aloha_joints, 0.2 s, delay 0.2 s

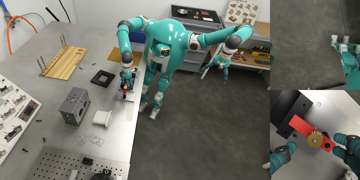R joints 115 28 -105 52 -57 80 158, 581 -52 1021, 0 1 -100, 46 89 1, 56, tips 0 -37 146, 12 37 146, -12 36 146. L joints 2 129 17 94 -51 94 -75, 352 435 1193, 1 1 -100, 0 -100 -1, 126, tips 0 75 145, 12 -74 147, -12 -74 147. Torso joints 483. Base. Camera 1214 321 1804, -60 -28 -75, -50 86 8
[0.035, 2.256, 0.301, 1.641, -0.886, 1.649, -1.316, 1.00, 0.000, 0.075, 0.145, 0.012, -0.074, 0.147, -0.012, -0.074, 0.147, 2.001, 0.488, -1.830, 0.909, -0.994, 1.391, 2.762, 0.45, 0.000, -0.037, 0.146, 0.012, 0.037, 0.146, -0.012, 0.036, 0.146, 0.483, 0.000, 0.000, 0.000]

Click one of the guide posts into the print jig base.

[0.036, 2.255, 0.301, 1.641, -0.886, 1.650, -1.315, 1.00, 0.000, 0.075, 0.145, 0.012, -0.074, 0.147, -0.012, -0.074, 0.147, 2.010, 0.491, -1.827, 0.904, -0.991, 1.403, 2.759, 0.45, 0.000, -0.037, 0.146, 0.012, 0.037, 0.147, -0.012, 0.035, 0.146, 0.483, 0.000, 0.000, 0.000]
